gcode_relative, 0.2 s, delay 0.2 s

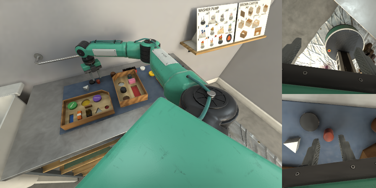R 708 -300 64, 0 0 -100, -22 -97 0, 39. L 447 307 345, 0 0 -100, 0 -100 0, 110. Base. Head -50 50. Camera 91 -69 565, 42 -48 -77, -76 -64 -1

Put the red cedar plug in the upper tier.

T1 G91 G1 X0.4 Y0.4 Z-8.2
M100 (base) -0.1 -0.3 0.0
